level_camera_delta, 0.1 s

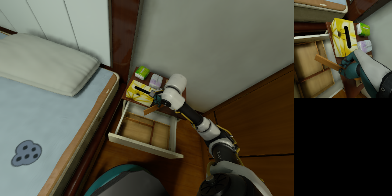R 203 483 298, 28 92 -29, -34 37 86, 1, tips 15 38 125, 24 53 126, 6 55 125, -10 43 56, -22 42 51. Base. Head -33 31. Camera 766, 22 80 55, 96 -26 0

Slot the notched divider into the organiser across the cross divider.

R470522471496484513499t502510497i499494498m500496498r500499500l500500500 B500500500
